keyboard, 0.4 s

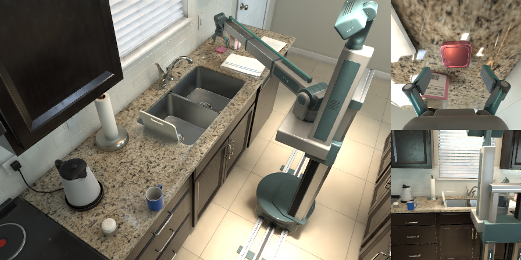R 211 1209 2204, 10 98 16, -85 0 52, 96. Camera 1281, 0 70 71, 100 -1 0

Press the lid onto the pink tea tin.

> f2 w1
